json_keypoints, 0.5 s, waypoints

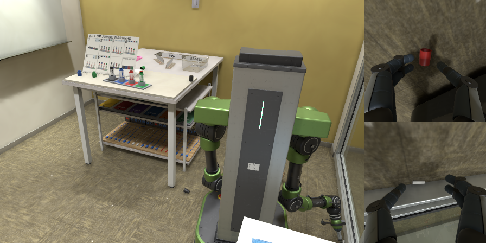R 237 -591 51, 17 -40 -90, 98 -1 19, 80, tips 0 -49 146, 12 48 147, -12 48 147. L 374 -17 63, 0 0 -100, -70 -71 0, 46, tips 0 32 146, 12 -31 146, -12 -31 147. Base. Camera -1214 69 1437, 87 20 -45, 23 -97 2
{"right": {"points": [216.8, -542.8, 158.8, 188.0, -590.2, 41.2, 286.1, -591.2, 60.1], "thumb": [0.0, -49.1, 146.0], "index": [11.5, 47.9, 146.9], "middle": [-11.5, 47.9, 146.9]}, "left": {"points": [374.3, -17.0, 183.1, 351.0, -40.1, 63.1, 397.3, 6.7, 63.1], "thumb": [0.0, 32.2, 145.6], "index": [11.5, -30.5, 146.4], "middle": [-11.5, -31.0, 146.6]}, "base": [0.0, 0.0, 0.000]}

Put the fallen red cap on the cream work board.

{"right": {"points": [222.2, -562.3, 134.8, 194.6, -609.7, 16.9, 292.8, -609.7, 36.4], "thumb": [0.0, -49.4, 146.0], "index": [11.5, 48.3, 146.9], "middle": [-11.5, 48.3, 146.9]}, "left": {"points": [373.3, -14.3, 145.1, 350.2, -38.0, 25.1, 397.0, 8.4, 25.1], "thumb": [0.0, 32.3, 145.0], "index": [11.5, -31.3, 146.4], "middle": [-11.5, -31.0, 147.0]}, "base": [0.5, 0.0, 0.000]}
